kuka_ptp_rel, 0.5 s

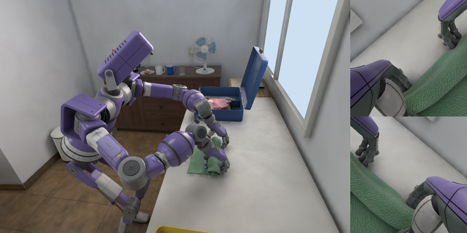R joints 99 34 -67 94 52 -77 45, 598 -96 21, -13 0 -99, 97 19 -13, 55, tips 15 12 125, 21 82 125, 4 82 125, -13 82 122. L joints 104 31 -74 94 52 -77 52, 595 67 20, -13 0 -99, -98 16 13, 55, tips 15 -11 125, 21 -82 125, 4 -82 125, -13 -82 121. Torso joints 341. Base. Camera 631 -801 690, -24 84 -49, 97 23 -7

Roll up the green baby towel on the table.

R: PTP_REL {A1 0.29, A2 -0.15, A3 0.30, A4 -0.28, A5 2.17, A6 -1.79, A7 -0.49}
R: GRIP(4.5)
R: SET_thumb({thumb_x 2.2, thumb_y 34.2, thumb_z -7.9})
R: SET_index({index_x -1.0, index_y -23.8, index_z -2.9})
R: SET_middle({middle_x 0.0, middle_y -17.0, middle_z -1.9})
R: SET_ring({ring_x 0.0, ring_y -15.1, ring_z 0.1})
L: PTP_REL {A1 0.05, A2 0.09, A3 0.38, A4 0.47, A5 1.57, A6 -1.63, A7 0.42}
L: GRIP(30.2)
L: SET_thumb({thumb_x 0.2, thumb_y -13.5, thumb_z 0.1})
L: SET_index({index_x 0.0, index_y 12.9, index_z 0.1})
L: SET_middle({middle_x 0.0, middle_y 13.0, middle_z 0.1})
L: SET_ring({ring_x 0.0, ring_y 13.1, ring_z 0.1})
